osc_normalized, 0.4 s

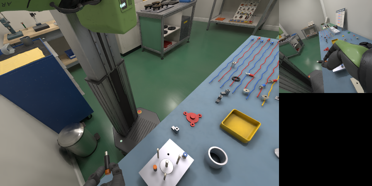R 306 -419 1082, -53 56 -64, 71 70 3, 0, tips 16 36 124, 16 58 125, 7 44 66, -10 43 58. Base. Camera 420 -412 1351, -42 56 -72, 87 48 -13

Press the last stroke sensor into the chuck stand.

[0.124, 0.031, -0.046, 0.004, -0.311, -0.102, 0.99, 0.000, 0.000, 0.000, 0.000, 0.000, 0.000, 0.000, 0.000, 0.000, 0.000, 0.000, 0.000, 0.000, 0.000, 0.000]
